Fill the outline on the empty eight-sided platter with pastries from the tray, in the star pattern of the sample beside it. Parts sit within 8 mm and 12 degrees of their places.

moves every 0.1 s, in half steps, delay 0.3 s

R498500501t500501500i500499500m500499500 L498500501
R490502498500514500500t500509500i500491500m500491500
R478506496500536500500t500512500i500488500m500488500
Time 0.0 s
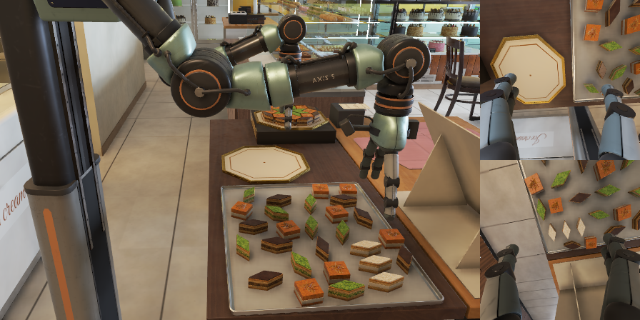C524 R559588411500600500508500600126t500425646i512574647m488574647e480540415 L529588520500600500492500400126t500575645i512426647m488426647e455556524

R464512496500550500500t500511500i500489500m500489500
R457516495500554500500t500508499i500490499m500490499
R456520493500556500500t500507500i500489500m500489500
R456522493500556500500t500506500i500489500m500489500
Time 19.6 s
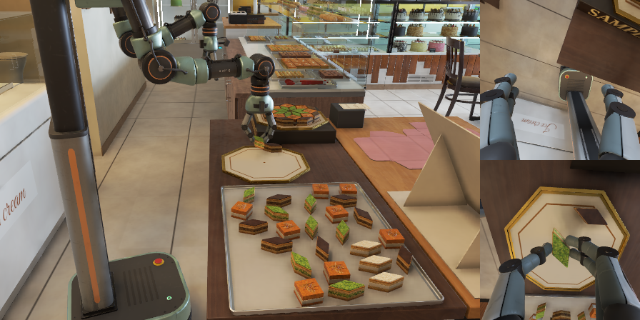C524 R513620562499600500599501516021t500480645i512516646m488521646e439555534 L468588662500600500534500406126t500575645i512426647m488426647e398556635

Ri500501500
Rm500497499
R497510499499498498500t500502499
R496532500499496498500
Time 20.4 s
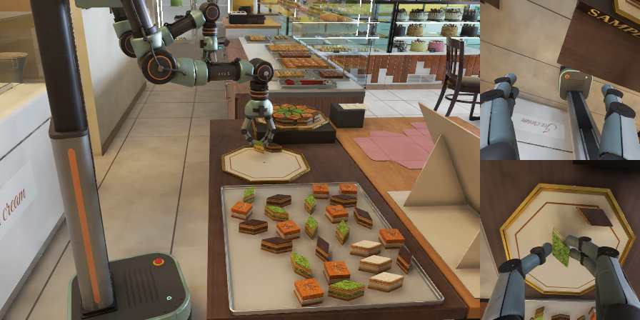C524 R512625561500600500598500517021t500480645i512517646m488521646e438555534 L468588662500600500534500406126t500575645i512426647m488426647e398556635

R498510496t500504499
Rt500502500
R499500498t500501500i500501500m500496499
Rm500497499
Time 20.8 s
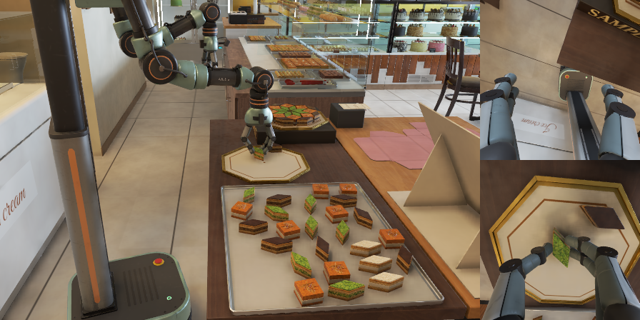C524 R512630560500600500598500518020t500481645i512515646m488521647e439555533 L468588662500600500534500406126t500575645i512426647m488426647e398556635

Rt500501499i500502500
Rt500501500i500501500m500499500
Rt500501500i500499500m500499500
R498494501t500499500i500501500m500502500
R497484499t500497500i500502500m500503500
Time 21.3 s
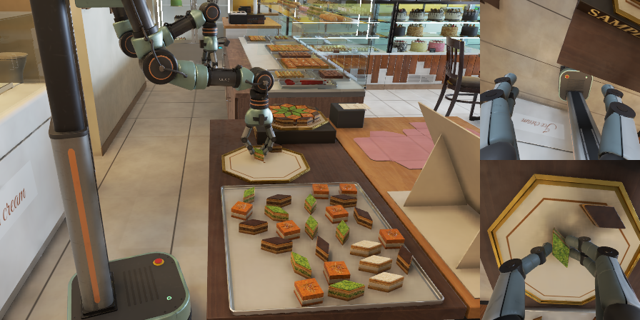C524 R512630560500600500598500518021t500480645i512516646m488521647e439555533 L468588662500600500534500406126t500575645i512426647m488426647e398556635

R497470499t500496500i500504500m500504500
R497458495t500492500i500510500m500508500
R501460475498514501500t500487500i500515501m500512500
R504472442498540501500m500508500
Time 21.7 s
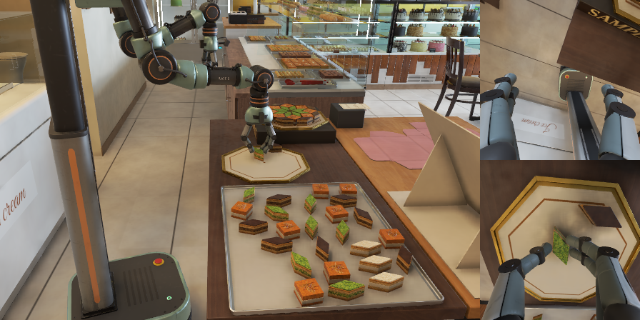C524 R512628560500600500598500518025t500478646i512518646m488523647e439555532 L468588662500600500534500406126t500575645i512426647m488426647e398556635

R504484411500560500500i500509500
R504490393500566500500
R507490385500566500500m500501500
R507492385500564500500
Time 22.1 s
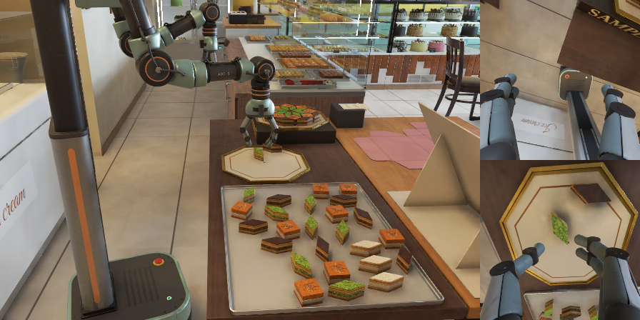C524 R513621552500600500600500499049t500466646i512531647m488533647e438556528 L468588662500600500534500406126t500575645i512426647m488426647e398556635

R507494385500566500500
R508494382500568500500
R507496380500568500500
R507498385500564500500
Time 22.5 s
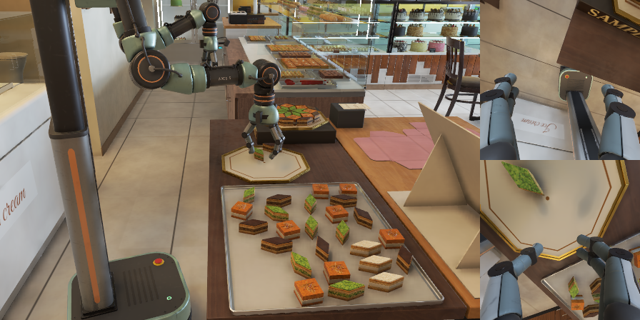C524 R514619528500600500588500452052t500465646i512534646m488534647e439554507 L468588662500600500534500406126t500575645i512426647m488426647e398556635

R506498383500566500500
R505500386500566500500
R506500383500566500500
R506502383499566498500
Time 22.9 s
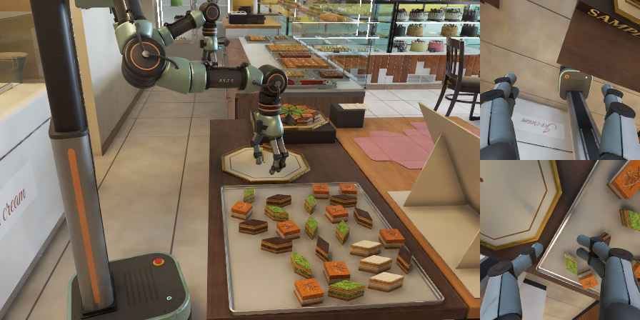C524 R516618502500600500555500416052t500465646i512534646m488534647e440546485 L468588661500600500534500406126t500575645i512426647m488426647e398556635

R507504394499566498500
R505506403500568500500
R504506433500552500500
R500502469
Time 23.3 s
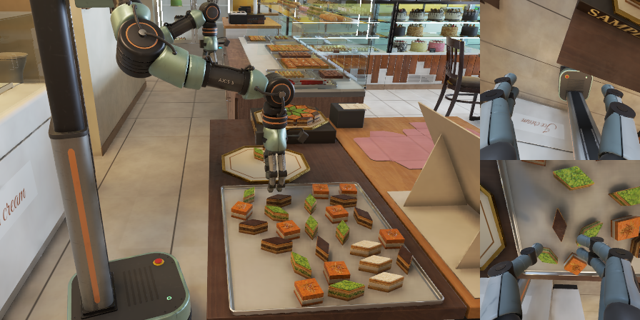C524 R517618481500600500515500401052t500465646i512534646m488534647e442536472 L468588662500600500534500406126t500575645i512426647m488426647e398556635

R499500494497506499500
hold
hold
hold
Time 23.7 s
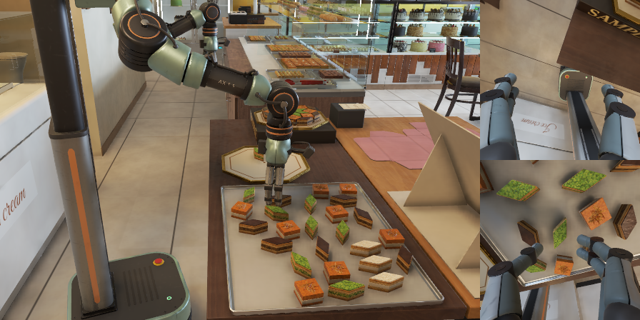C524 R518619466500600500479500402052t500465646i512534646m488534647e445531468 L468588661500600500534500406126t500575645i512426647m488426647e398556635

hold
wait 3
R498526501502498499500t500509500i500492500m500491500
R500552500t500513500i500488500m500488500
R499554503t500513500i500488500m500488500
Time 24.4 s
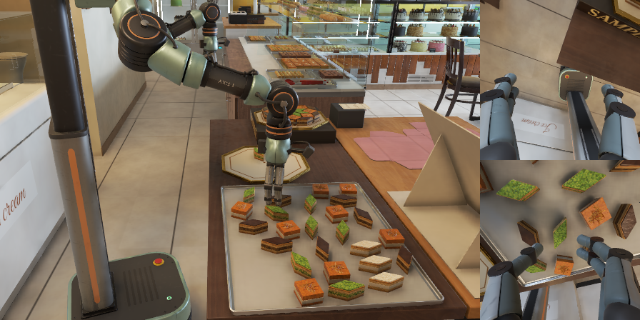C524 R518619466500600499478499402052t500465646i512534646m488534647e444531468 L468588661500600500534500406126t500575645i512426647m488426647e398556635

R501534502t500502499i500499500m500498499
R498520501t500505498i500497499m500496499
R497512499t500503500i500497500m500496500
Rt500503500i500498500m500498500
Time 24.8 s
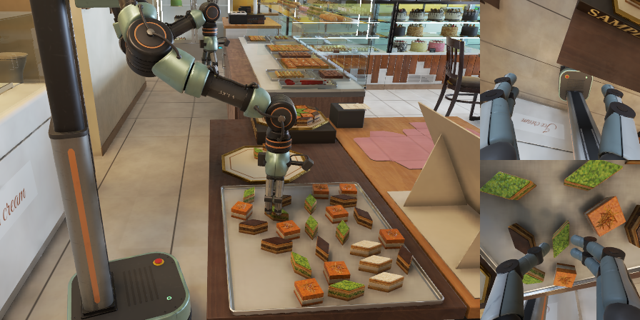C524 R518628466500600501479501402029t500477646i512523646m488523647e447535474 L468588661500600500534500406126t500575645i512426647m488426647e398556635

Rt500505499i500496499m500497499
R498500501t500508497i500494498m500495498
R498498501t500508497i500493498m500495498
R498488501t500507498i500492498m500495499
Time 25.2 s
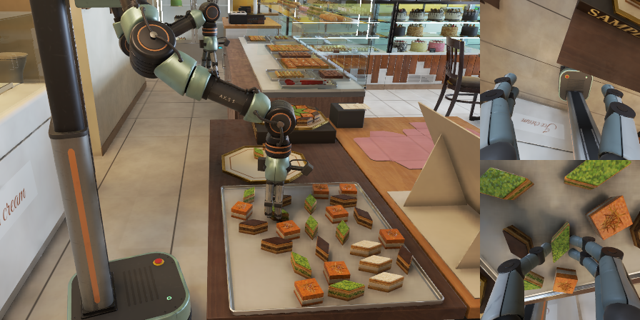C524 R518631466500600500479500402025t500479645i512522646m488520646e448537476 L468588661500600500534500406126t500575645i512426647m488426647e398556635

R497476499
R496458502i500491498m500497500
R495448512t500507498
R490458543500496500500
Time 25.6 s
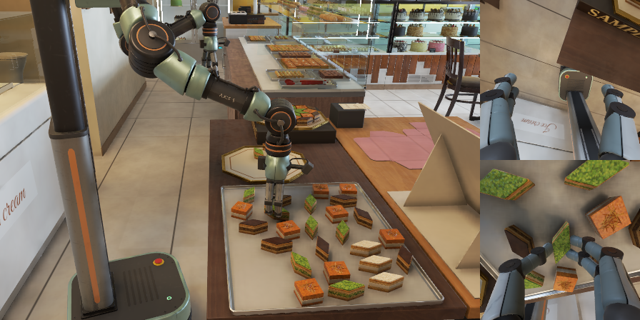C524 R518629466500600500479500402020t500482644i512522646m488516645e447536475 L468588662500600500534500406126t500575645i512426647m488426647e398556635

R486478579500494500500
R480488608500494500500t500505498i500492498
R479490620500494500500t500504499i500494499m500498500
R479492623501494502500m500499500
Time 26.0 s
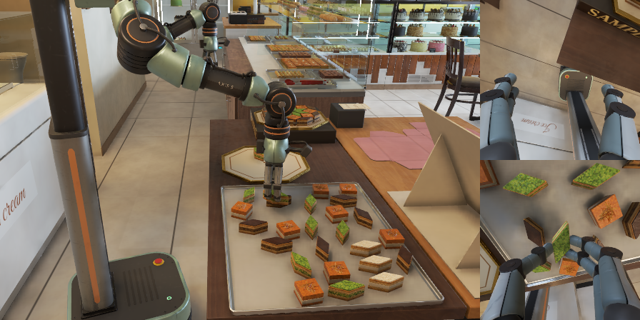C524 R517620472500600500481500402019t500482644i512521646m488516645e443533469 L468588661500600500534500406126t500575645i512426647m488426647e398556635

R479494623501494502500t500504499
R478496625500494500500t500503499i500495498m500500499
R476498626500494500500t500502500i500496499m500501500
R477500628500494500500
